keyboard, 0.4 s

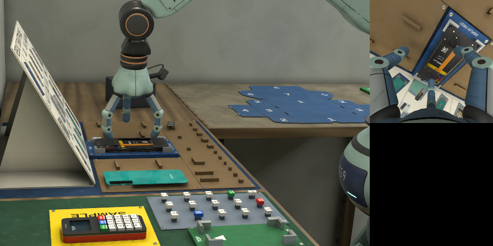R -104 388 1361, -3 99 15, 23 15 -96, 100, tips 0 -58 147, 50 29 147, -50 29 147. Base. Camera 435, 1 26 96, 100 -6 0

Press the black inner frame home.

> f7
